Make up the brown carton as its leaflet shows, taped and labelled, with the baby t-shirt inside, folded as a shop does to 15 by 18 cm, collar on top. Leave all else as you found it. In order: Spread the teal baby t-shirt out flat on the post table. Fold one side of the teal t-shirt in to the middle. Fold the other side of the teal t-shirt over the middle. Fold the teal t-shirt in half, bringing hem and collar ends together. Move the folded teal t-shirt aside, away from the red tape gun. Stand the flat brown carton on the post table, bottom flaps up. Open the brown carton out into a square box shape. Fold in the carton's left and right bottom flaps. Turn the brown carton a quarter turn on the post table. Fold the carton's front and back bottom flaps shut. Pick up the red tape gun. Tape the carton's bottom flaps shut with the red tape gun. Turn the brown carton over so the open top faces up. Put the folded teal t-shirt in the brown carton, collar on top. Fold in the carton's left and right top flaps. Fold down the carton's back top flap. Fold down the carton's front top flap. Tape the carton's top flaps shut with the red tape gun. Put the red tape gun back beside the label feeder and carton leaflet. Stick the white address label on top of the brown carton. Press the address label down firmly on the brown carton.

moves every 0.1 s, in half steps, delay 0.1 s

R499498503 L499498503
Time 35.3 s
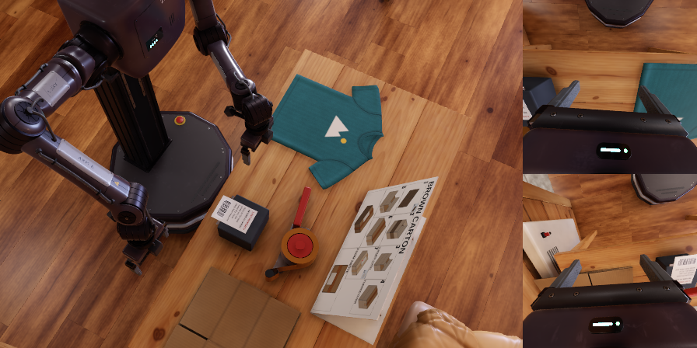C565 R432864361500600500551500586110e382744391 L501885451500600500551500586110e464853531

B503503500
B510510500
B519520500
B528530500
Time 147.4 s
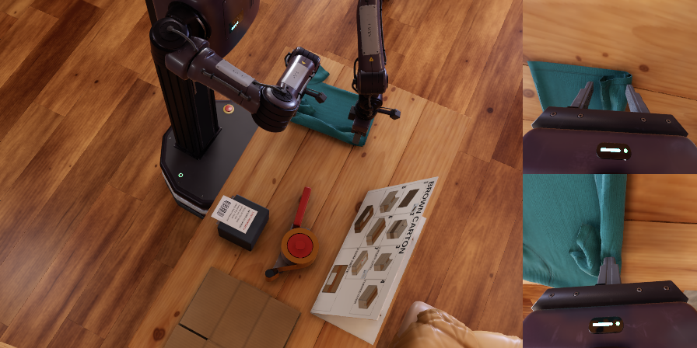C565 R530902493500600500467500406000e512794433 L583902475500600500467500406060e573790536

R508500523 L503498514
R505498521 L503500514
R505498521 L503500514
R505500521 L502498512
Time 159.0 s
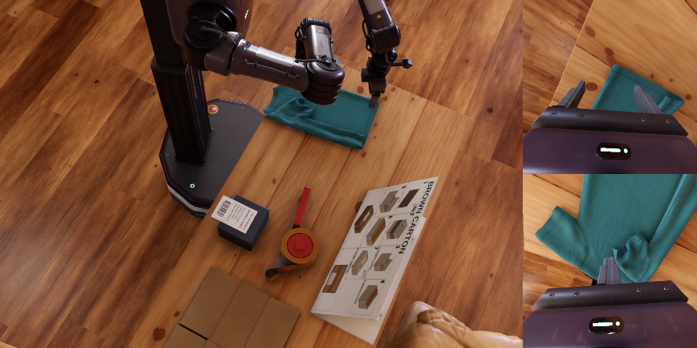C565 R537893510500600500502500400000e539787446 L594896508500600500501500400090e562788564

R500498506500502500510 L498498501500502500493
R502498512500504500509 L497498499500504500487
R507500521500506500500 L497498499500506500500
R510500528500510500513 L499498498500510500480
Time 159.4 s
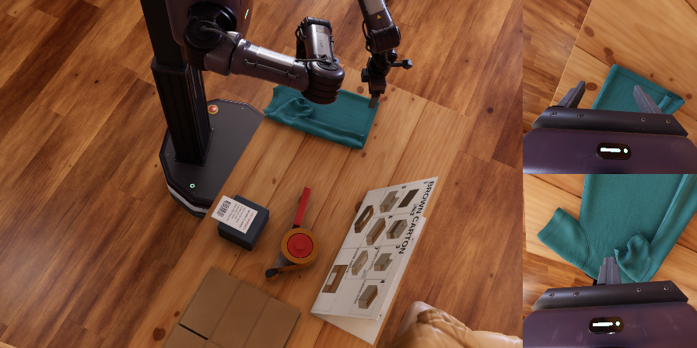C565 R538893511500600500500500400000e540788447 L594896507500600500500500400090e562788564

R513498538500512500500 L499498496500512500500
R515498543500514500509 L498498494499514498487
R517498549500516500500 L498498494499516498500
R517498549499516498504 L498498494500516500493
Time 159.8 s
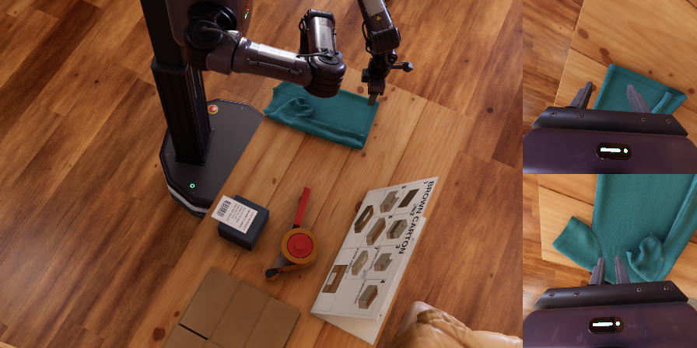C565 R542893520500600500490500401017e542790456 L594896506500600500489500401063e561787562

R518498551499516498500 L498498494500516500500
R518500551500516500505 L497498492500516500494
R518498547500516500500 L498498494500516500500
R518498545500516500504 L498498494500514500493
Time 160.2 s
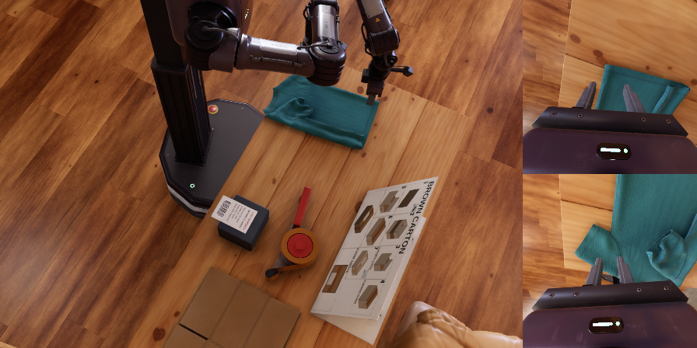C565 R546893531500600500477500403026e542793467 L594895505500600500477500403050e561787560

R513498538500514500500 L499498496500512500500
R511498530500510500504 L499500496500510500493
R508498523501508497500 L497498497500508500500
R505500515 L497498497500506500500
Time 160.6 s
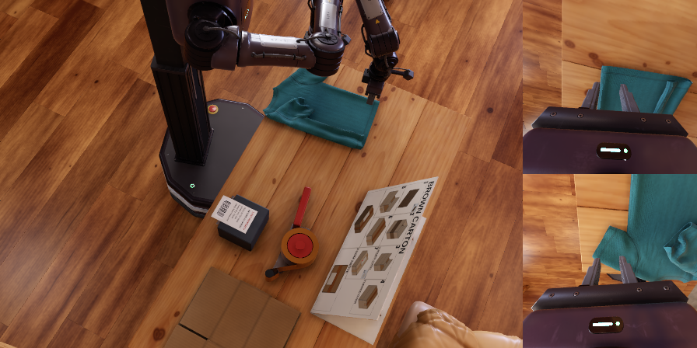C565 R549893539500600500468500405034e542794473 L594896504500600500469500405036e561786559

R502500506500502500500 L497498499
hold
hold
hold
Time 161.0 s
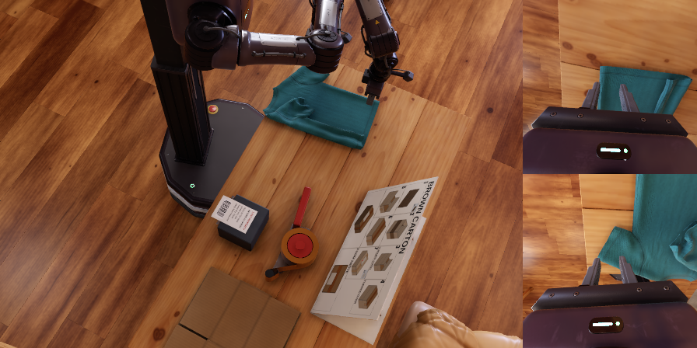C565 R550893541500600500467500406034e542794474 L594895504500600500467500406036e561786559

hold
hold
R497498499
hold
R497498499
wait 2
R497502499 L498502501
R497506499 L498504501
R497512499 L498508501
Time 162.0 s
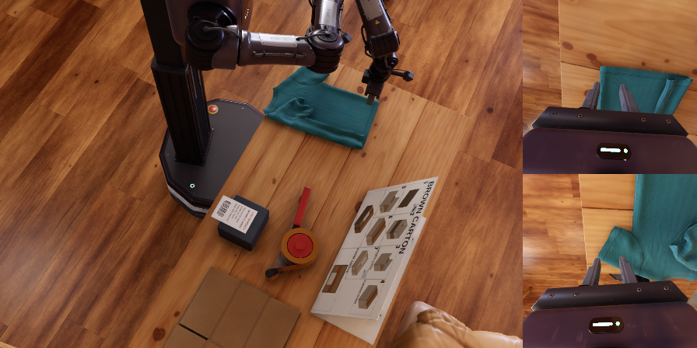C565 R550894540500600500467500406034e542795474 L594896504500600500467500406036e560787558

R497516499 L500512500
R497520497 L501514502
R499522496 L501516502
R499522498 L500518500
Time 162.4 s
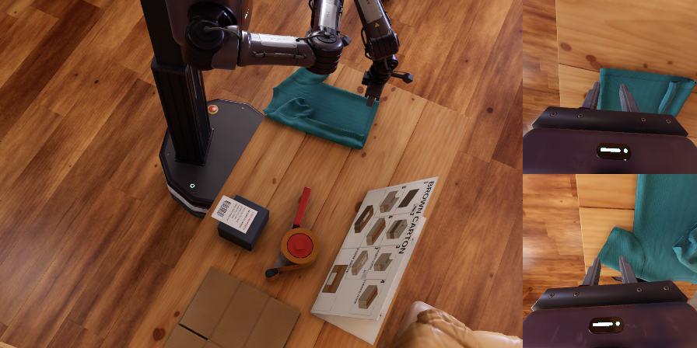C565 R550898540500600500467500406034e541797475 L595899504500600500467500406036e560789557

R497522499 L500516500
R497520497 L501514502e495524493
R497518497 L501514502e494526496
R497514499 L499510503
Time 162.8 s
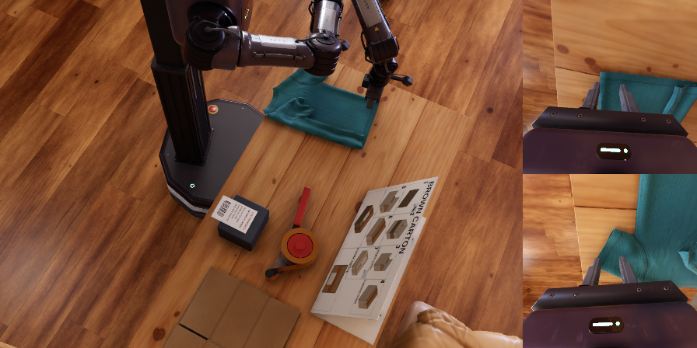C565 R550903540500600500467500406034e541800475 L595903504500600500467500406036e559793557

R498508501 L498504501
L498502501
hold
hold
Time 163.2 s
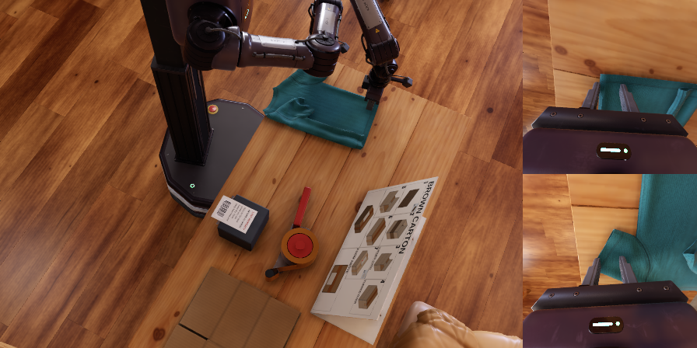C565 R550904540500600500467500406034e541801475 L596904504500600500467500406036e559794556

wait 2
R497502499 L498500501
R497504499
R497504499 L496502499
R497504499
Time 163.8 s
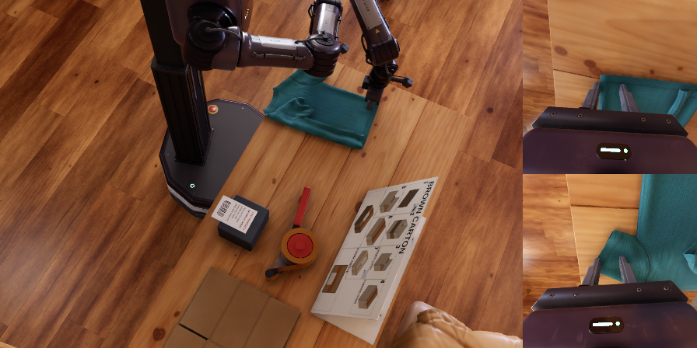C565 R550905540500600500467500406034e540801475 L595905504500600500467500406036e559795556

hold
L498500501
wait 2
R497502499500500500496 L498500501500500500495
L498502501
hold
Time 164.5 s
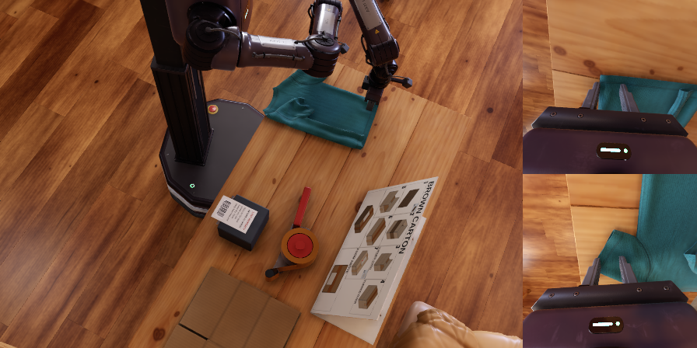C565 R550905540500600500467500406034e540801475 L596905504500600500467500406036e559795556

R497504499
R497504499500500500496 L497504503502500499496
hold
hold
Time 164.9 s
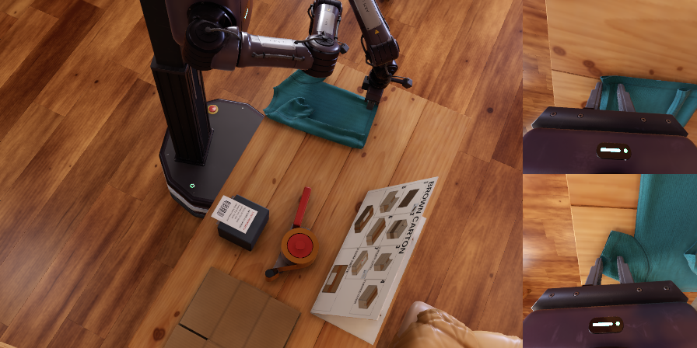C565 R550905540500600500467500406026e540801475 L595905504500600500467500406027e559795556

hold
R499504498498500501495 L497502503500500500495
hold
R497504499500500500496 L497504503502500499495
hold
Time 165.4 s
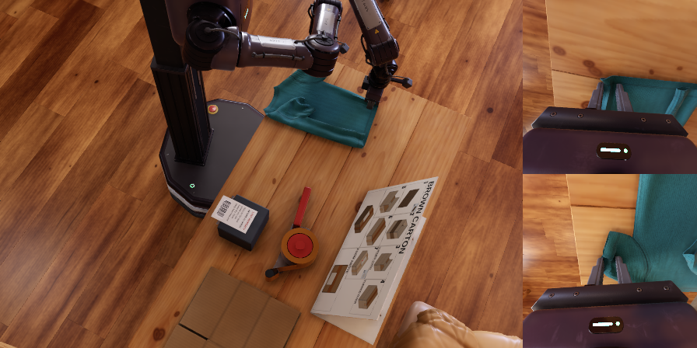C565 R550905540500600500467500406018e540801475 L595905504500600499467499406017e559795556

R497502499500500500495 L497504503502500499496
hold
R497504499500500500496 L497502503500500500495
hold
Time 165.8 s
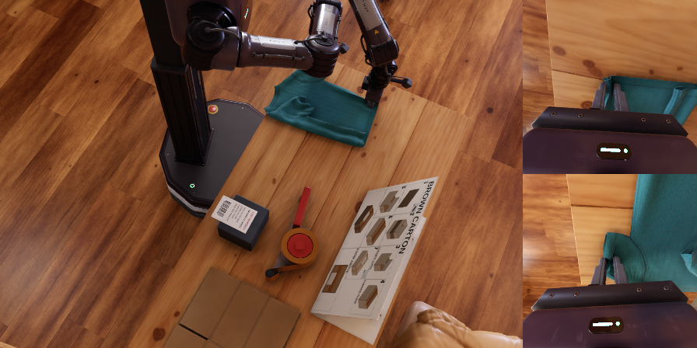C565 R550905540500600500467500406008e540801475 L595905504500600500467500406009e559795556

R497504499498500501497 L499504503500500500497
hold
hold
hold
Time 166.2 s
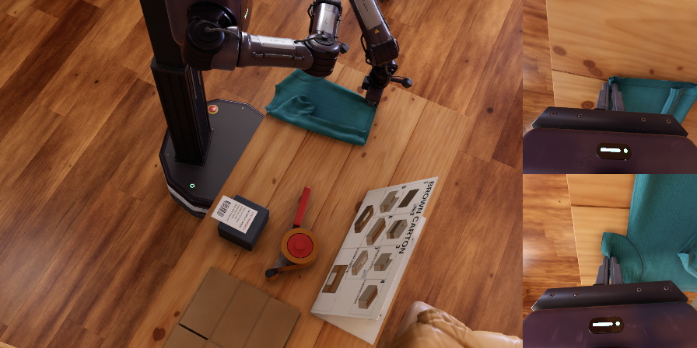C565 R550905540500600500467500406003e540801476 L595905504500600499467499406004e559795556

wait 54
R497502499
R497498497 L496500501
R496490495 L496496501
R497482492 L497492499
R495476491 L497486499502500499500
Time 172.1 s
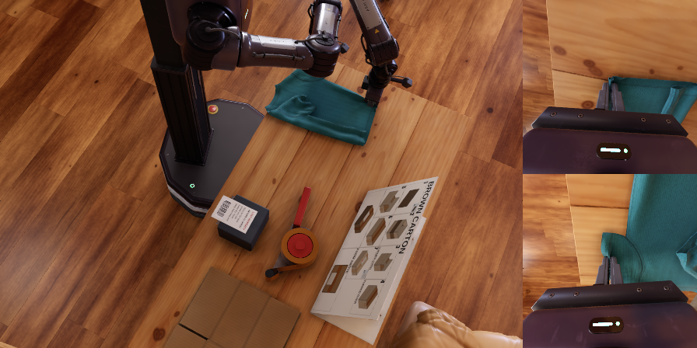C565 R550904539500600499467500406003e541800474 L595905504500600499467499406004e559794556

R493472492 L496484499
R495472491 L495484498
R496472489 L495486498
R494474489 L497488499
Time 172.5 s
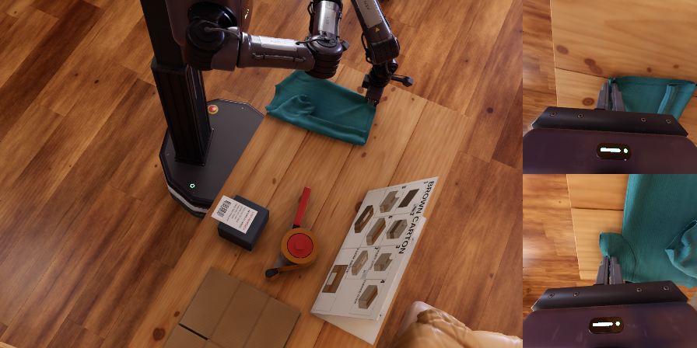C565 R549898537500600500467500406003e542797471 L595902503500600500467500406004e559792557

R494478487503500501500 L497492499
R492480484 L495494498502500499500
R492480482504500499500 L494496496504500499500
R490480478506500498500 L497496497504500499500
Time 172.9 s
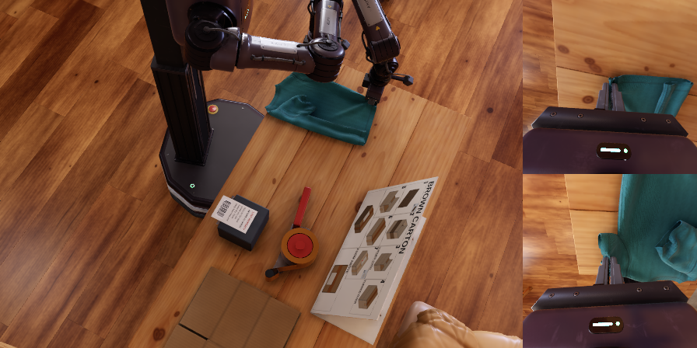C565 R548893534500600501467501406003e542794465 L595900503500600501467501406004e559792556

R490482476506500498500 L496496495504500499500
R488482472508500497500 L495496493506500498500
R488482470509500497500 L494496496508500497500
R488484470511500496500 L494496496508500497500e487514475
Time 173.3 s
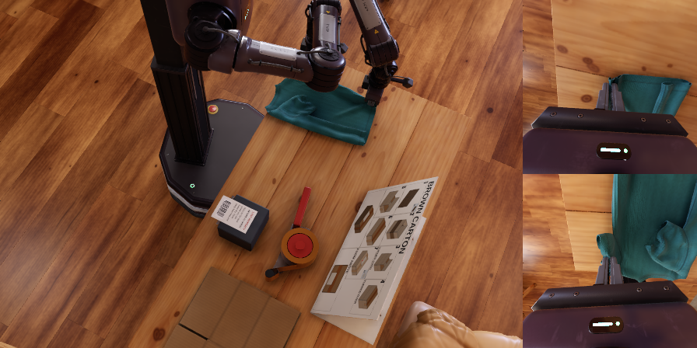C565 R546889528502600506467507406003e541792454 L595900502501600505467505406004e558792552

R488486470511500496500 L494498496506500498500e488518479
R488490470511500496500 L494498496506500498500
R488494472509500497500 L497498497506500498500
R488498472509500497500 L497498497505500496500
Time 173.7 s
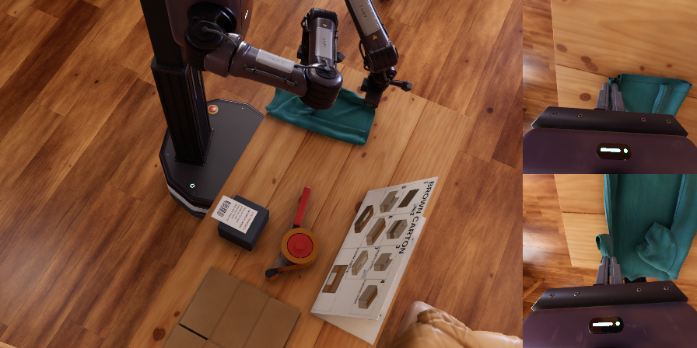C565 R544887522505599515467516407003e537791441 L594899500503600509467510406004e556794548

R489500474511500496500 L496500499505500496500
R487504475511500496500 L495500498508500497500
R486508473511500496500e469502447 L495500498508500497500
R488510472511500496500e466502446 L495502498506500498500
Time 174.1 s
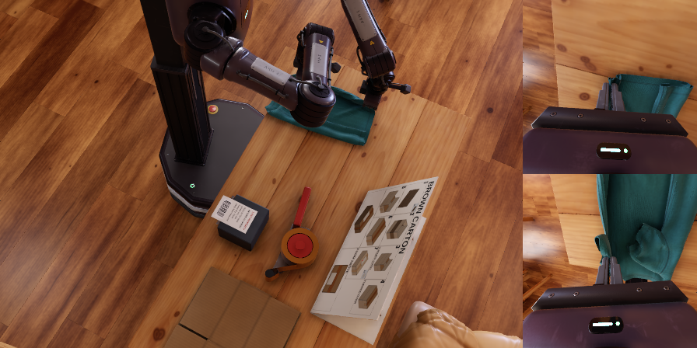C565 R541887516508597523468524409003e531792430 L594900499505599514467515407004e553795543

R491510475513500495500e461508448 L496502499506500498500
R490512478513500495500e459508451 L496502499506500498500
R490510478511500496500e461506456 L497500499
R494506487 Le488520491
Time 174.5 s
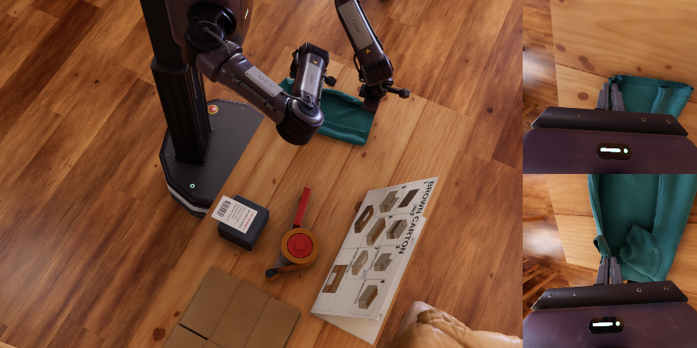C565 R540890510511594532469534411002e523793419 L594901498506598518468519407004e549797538

Le490526497
Le490528497
Le489526498
hold
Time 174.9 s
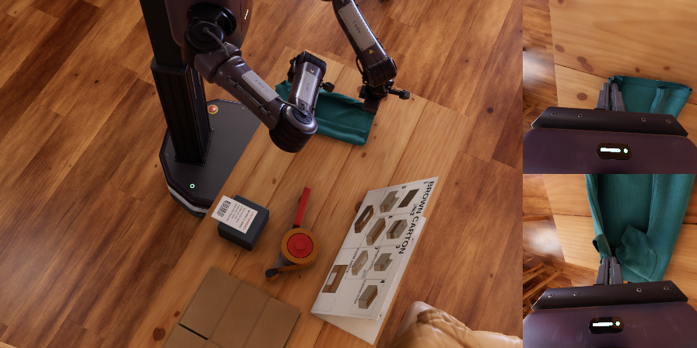C565 R539890509511594534469535412002e522794418 L594901498506598518468519407004e548802539

Le490518497
hold
Le492518503
hold
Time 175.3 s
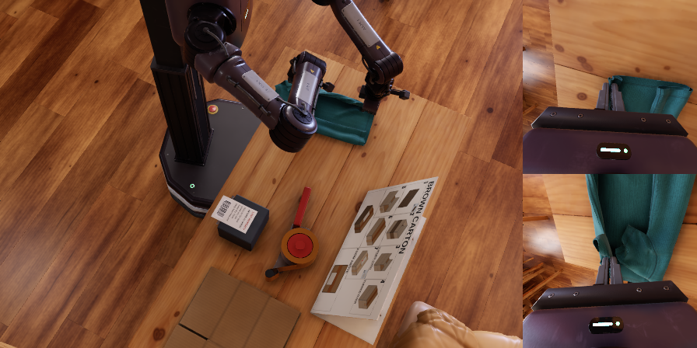C565 R539890509511593534469535412002e522794418 L594901498506598518467519407004e548805540

Le494516502
hold
Le498516507
Le498520511
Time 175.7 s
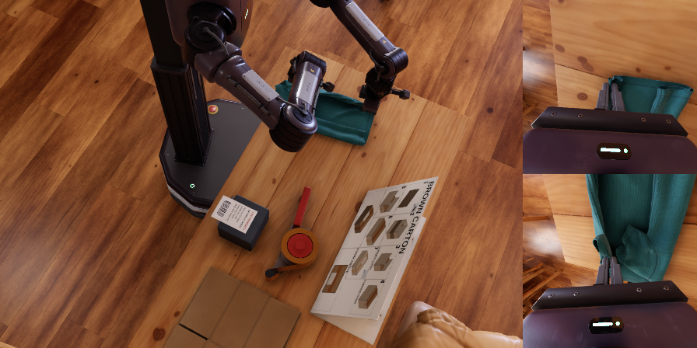C565 R539890509511594534469535412002e522794418 L594901498506598518467519408004e548809542

L496498506e498520511
Le497518510
Le495522510
Le493524511
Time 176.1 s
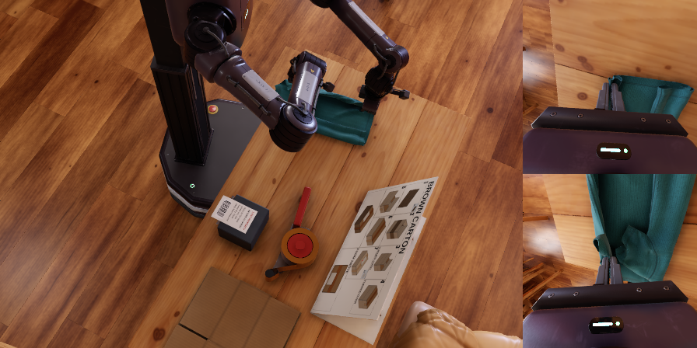C565 R539890509511594534469535412002e522794418 L593901498506598518467519407004e547814545

Le491526512
Le489528510
Le487530511
Le482532510
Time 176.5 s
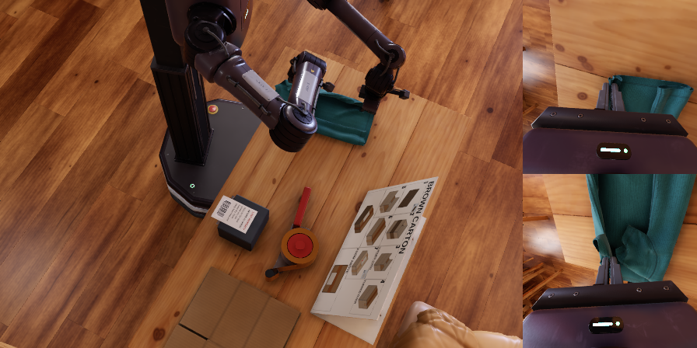C565 R539890509511594534469535412002e522794418 L593901498506598518467519407004e545821548

Le480534509
Le477534508
Le475534509
Le475530509
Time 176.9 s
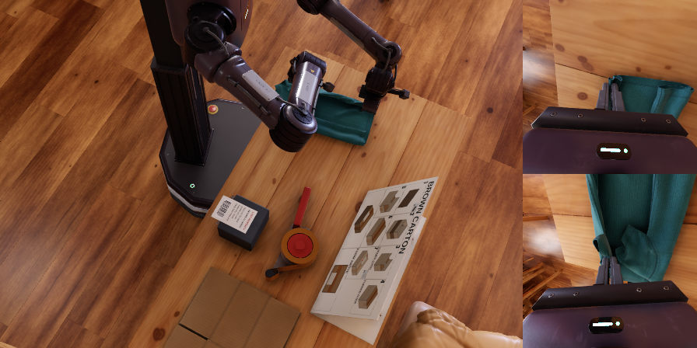C565 R539890509511594534469535412002e522794418 L593901498506598518468519407004e541827550

R496504495503500497500 L496500501501500497500
R494510487507500495500 L497502499505500496500
R493516479511500496500 L497502497506500498500
R492518477513500495500 L497502497504500499500
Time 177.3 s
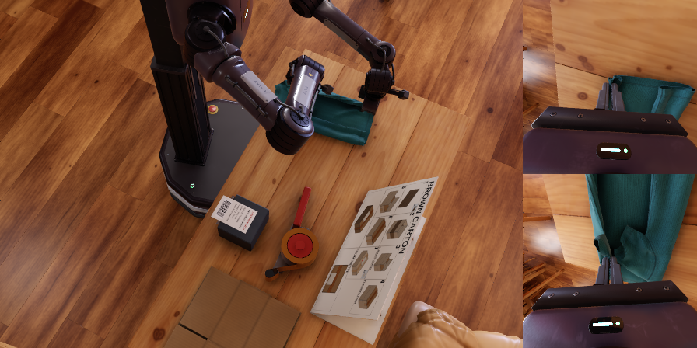C565 R538892507513592537470539413002e517795413 L593901498507598521468522408004e538830550

R492520482513500495500 L497500499503500497500
R493522486511500496500 L496500501504500499500
R494518489509500497500 L497500503502500499500
R495512491508500497500 L496500501502500499500
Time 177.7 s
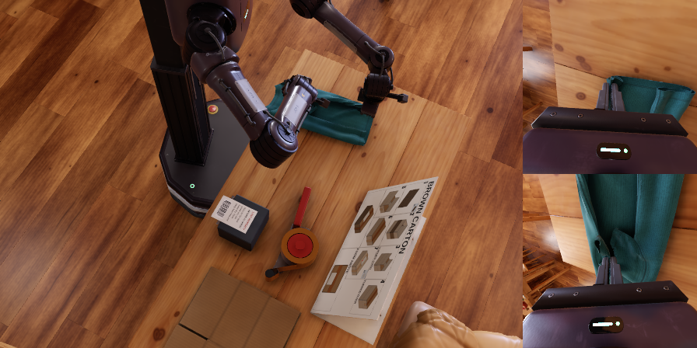C565 R537897502516588545471548417002e509797407 L593902497508597523468525408004e538829549

R497506497
hold
hold
hold
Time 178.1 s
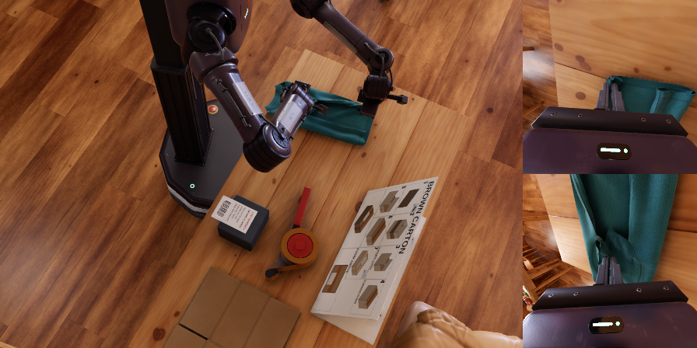C565 R537898501516586548471550419002e507798407 L593902497508597524468525409004e538829549

hold
hold
R499498504 L498498505
hold
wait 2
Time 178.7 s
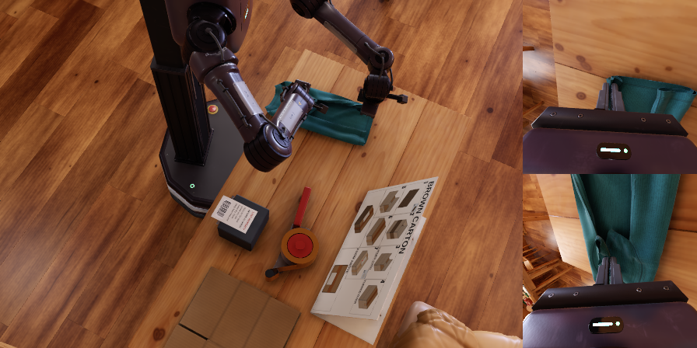C565 R537898502516586548471550418002e507798407 L593902497508597524468525409004e538829549

R498500501
R497502499502500499500
R497502497504500499500
R496502495505500496500
R495502493505500496500
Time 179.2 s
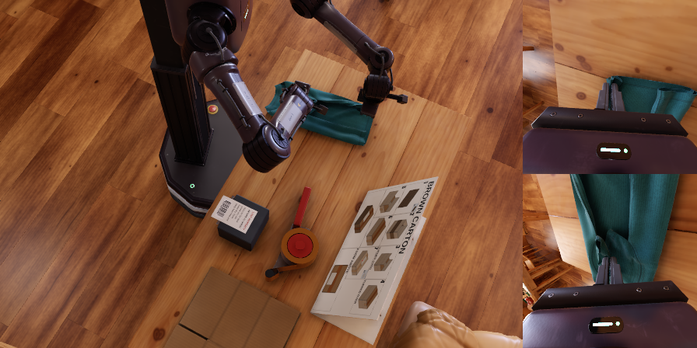C565 R537898501517585549472552419002e505798405 L593902497508597524468525409004e538829549

R495502493506500498500
R495502493506500498500
R495504493506500498500
R496502495
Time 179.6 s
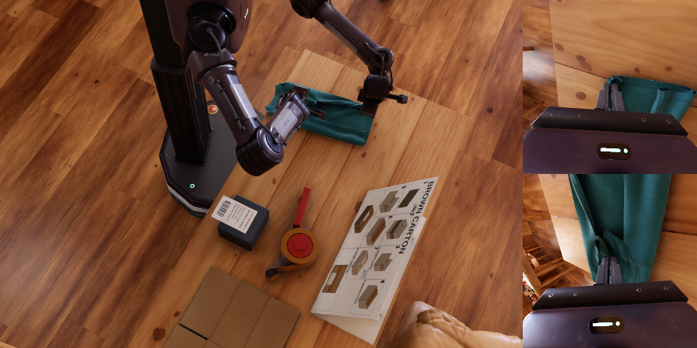C565 R536899499518583553473556422002e501798404 L593902497508597524468525409004e538829549

R499500496502500499505 L497498503500500500504
R497500499
R497500499500500500507 L497498503498500501508
R497498499
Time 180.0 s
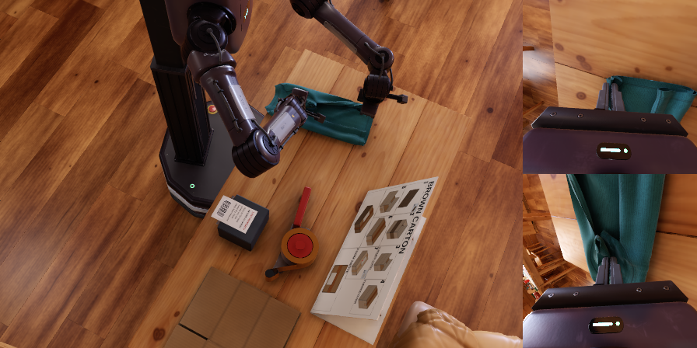C565 R536899498519582554473557423002e500798403 L593902497508597524468525409004e538829549

R498498501500500500510 L498498505496500501510
R498498501
R498496501500500500504 L499498504496500499506e498508505
R497496499 L499498504494500500500
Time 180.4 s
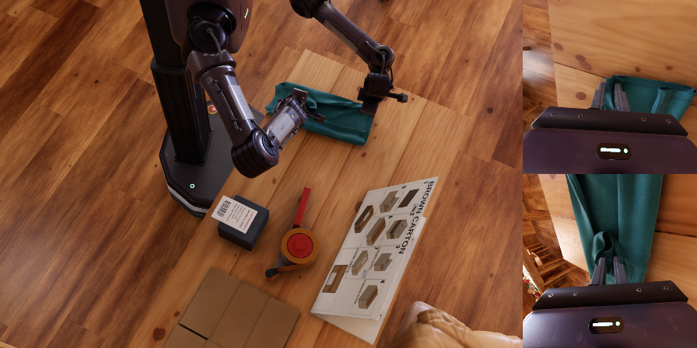C565 R536899498519582554473557423014e500798403 L593902498507597522468523408017e538830550

R498496501500500500505 L498500505494500502506
R498496501
R497494499 L499498504496500501506
R497492497496500499500 L499498504496500501500
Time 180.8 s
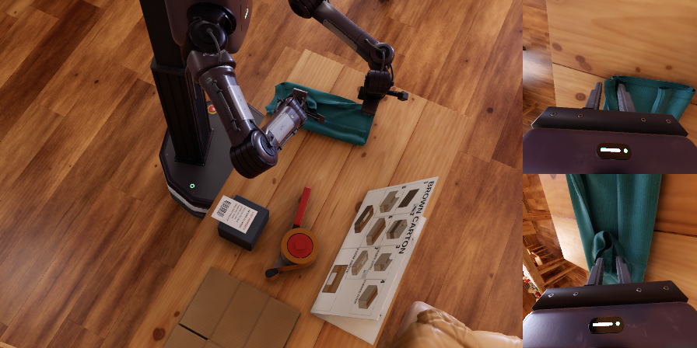C565 R536899497518582554473557423023e499798402 L593902498506598518468520407034e537832551

R496488495490500501500 L497498503496500501505
R495482491485500505500 L497498503
R494478489480500509500 L499498504498500501500
R494476489477500508500
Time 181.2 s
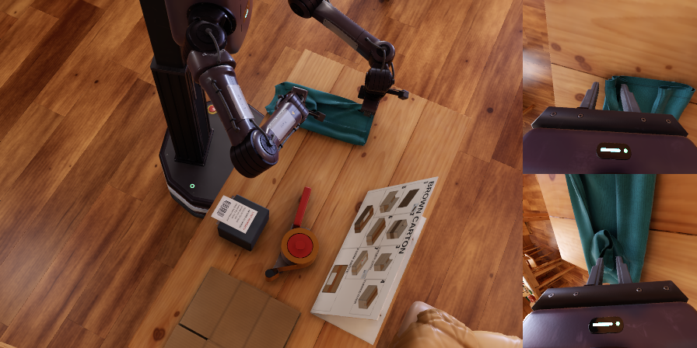C565 R535896495516587547471550418023e501795403 L593902498506599516468517407040e537832552

R494478489477500508500
R495482491483500506500e533478516
R495488493489500504500
R495492498492500503500
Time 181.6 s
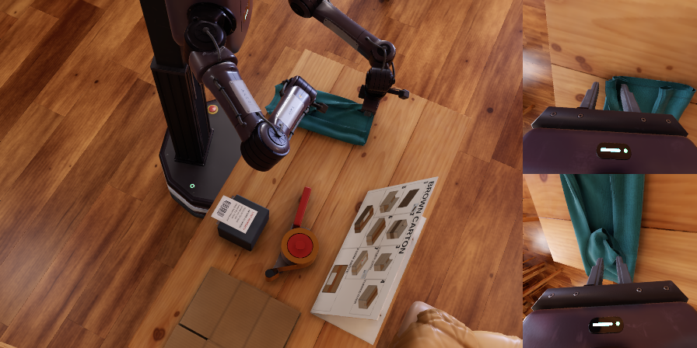C565 R534891493512593534469536412023e507790405 L593902498505599516468517407040e537832552

hold
hold
hold
R499500503 L499492503497500497500
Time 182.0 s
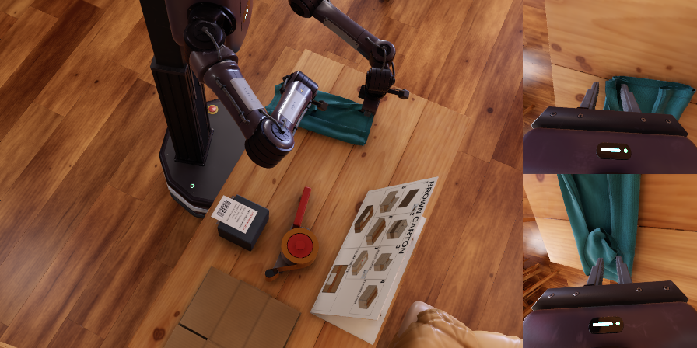C565 R534891492511594532469534411023e508790406 L593902498505599516468517407040e537832552

L501486502494500496500
L501480504492500494500
L503476503491500493500
L505472502488502491500
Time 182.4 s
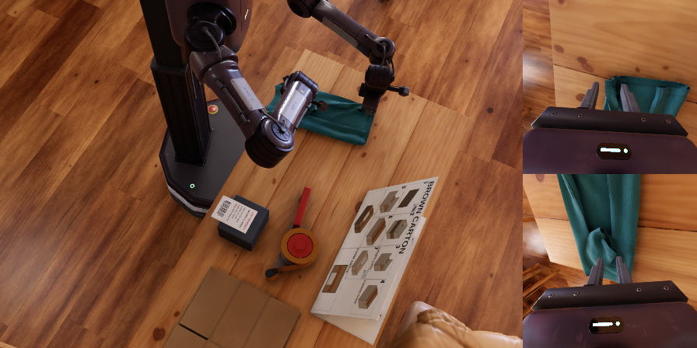C565 R534891492511594532469534411023e508790406 L594900498508599512468514406040e536834554

L505472502488502491500
L505478502491500493500
L501484502494500496500
L501490502497500497500
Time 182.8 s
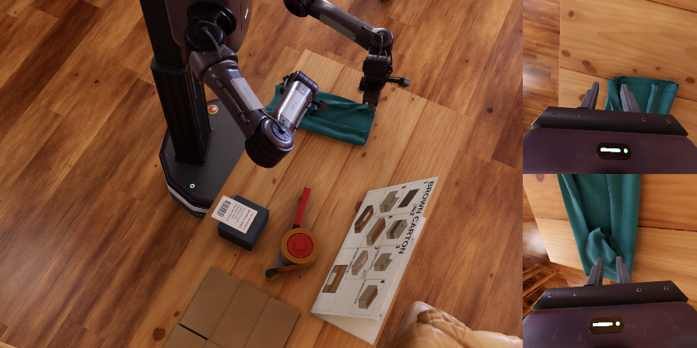C565 R534891492511594532469534411023e508790406 L595894498515599504468509406040e533838558

L499496503
hold
hold
hold
L500496500
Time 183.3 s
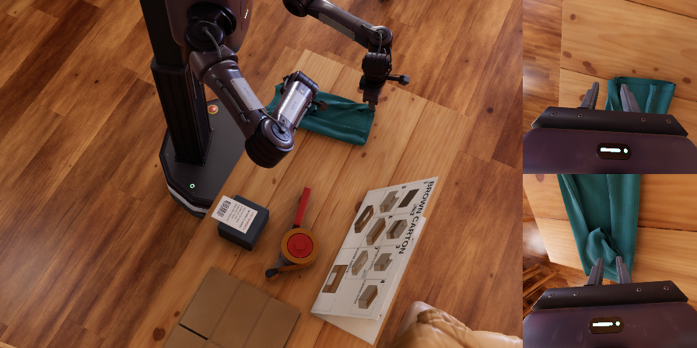C565 R534891492511594532469534411023e508790406 L596894498516599503468508406040e533838558

L502492493497496497500
L504486482492492494500
L507480472489490493500e517486500
L510472463486488490500e525478500
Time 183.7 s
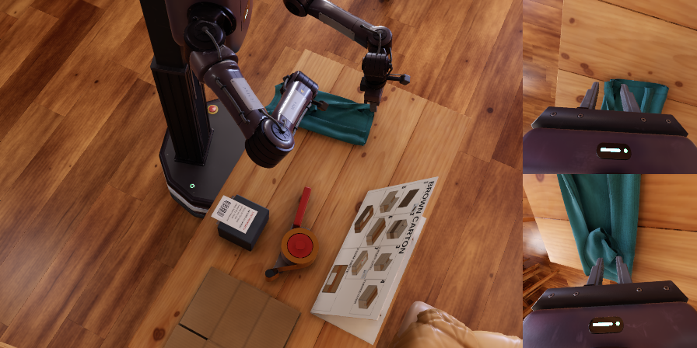C565 R534891492511594532469534411023e508790406 L597891494519598499473504404040e534837558

L511468454482484489500e528476501
L509464446478482491500e528476501
L507462440476480491500e530472500
L504460437472478493500e532468501
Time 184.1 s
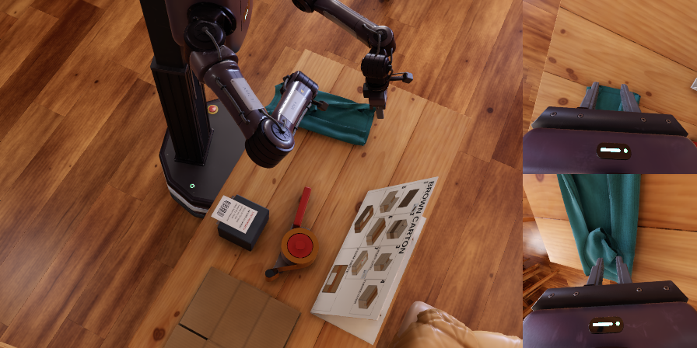C565 R534891492511594532469534411023e508790406 L599884482527595488486491401040e540832558

L497462437471478495500e535464503
L492466439470478500500e535460503
L487470443470476504500e533456503
L481476452469476509500e534454505
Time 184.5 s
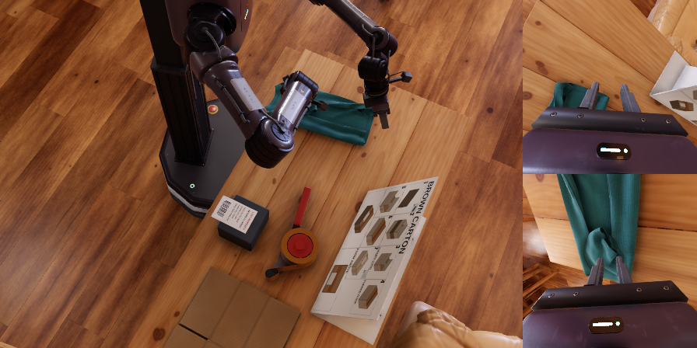C565 R534891492511594532469534411023e508790406 L598877468532591472504469405040e547824559

L476484462471476514500e534454505
L476492473475476519500e531452504
L476500485481474524500e529448505
L474508498484474527500e527446505
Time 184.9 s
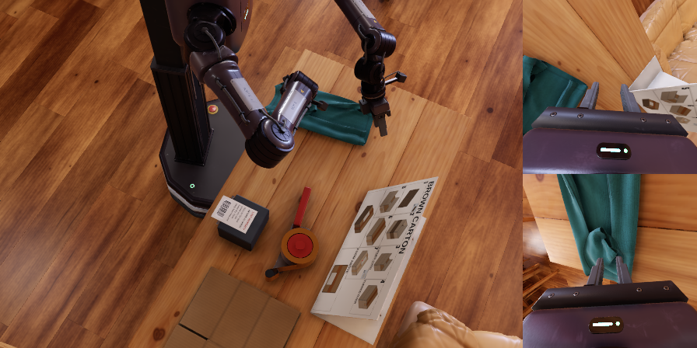C565 R534891492511594532469534411023e508790406 L594875461526588461526455415040e554814561

L477514512489472529500e524448509
L482518527494470532500e521448505
L484522539499468534500e518446504
L490522550501466534500e516450509
